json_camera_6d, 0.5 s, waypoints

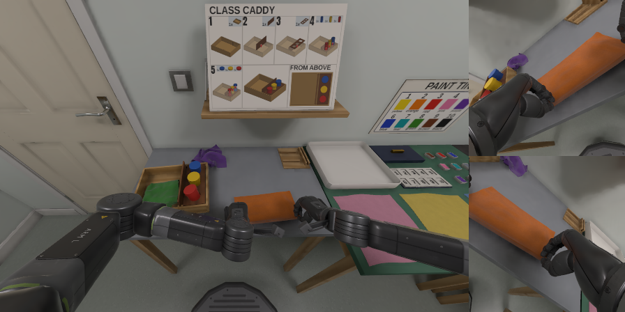R 243 225 605, -5 66 75, -14 -74 65, 0, tips 16 42 122, 23 55 124, 6 54 123, -10 43 56, -22 41 51. L 28 239 591, 5 65 76, 4 76 -65, 0, tips 15 -39 125, 25 -50 125, 7 -52 125, -10 -43 56, -22 -42 51. Base. Head 0 42. Camera 611, 0 -72 -70
{"right": {"position": [0.243, 0.225, 0.605], "rotation": [-0.989, 0.069, -0.132, -0.139, -0.745, 0.653], "gripper": 0.000, "thumb": [0.016, 0.042, 0.122], "index": [0.023, 0.055, 0.124], "middle": [0.006, 0.054, 0.123], "ring": [-0.010, 0.043, 0.056], "little": [-0.022, 0.041, 0.051]}, "left": {"position": [0.028, 0.239, 0.591], "rotation": [0.998, -0.063, -0.012, 0.040, 0.756, -0.653], "gripper": 0.000, "thumb": [0.015, -0.039, 0.125], "index": [0.025, -0.050, 0.125], "middle": [0.007, -0.052, 0.125], "ring": [-0.010, -0.043, 0.056], "little": [-0.022, -0.042, 0.051]}, "base": [0.000, 0.000, 0.000], "head": [-0.001, 0.732]}

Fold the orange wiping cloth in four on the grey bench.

{"right": {"position": [0.242, 0.231, 0.605], "rotation": [-0.987, 0.067, -0.145, -0.148, -0.726, 0.672], "gripper": 0.001, "thumb": [0.016, 0.047, 0.120], "index": [0.022, 0.052, 0.123], "middle": [0.006, 0.052, 0.122], "ring": [-0.010, 0.043, 0.055], "little": [-0.021, 0.041, 0.051]}, "left": {"position": [0.028, 0.245, 0.592], "rotation": [0.998, -0.062, -0.008, 0.040, 0.729, -0.683], "gripper": 0.000, "thumb": [0.017, -0.054, 0.120], "index": [0.022, -0.043, 0.123], "middle": [0.006, -0.045, 0.122], "ring": [-0.010, -0.043, 0.056], "little": [-0.021, -0.041, 0.051]}, "base": [0.001, 0.000, 0.000], "head": [0.000, 0.732]}
